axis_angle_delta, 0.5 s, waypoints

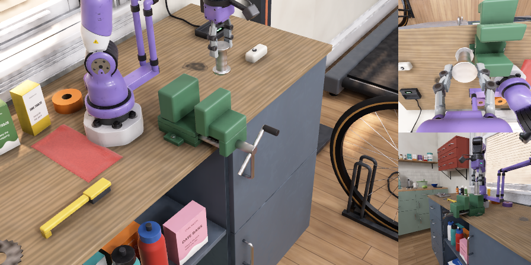R 197 198 1085, 0 1 -100, 0 -100 -1, 42. Camera 882 -671 1697, -52 59 -61, 77 63 -6

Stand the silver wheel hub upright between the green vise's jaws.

position: -0.4 -8.6 0.0; rotation: -0.99 0.12 0.02 0.7; gripper: 3.2
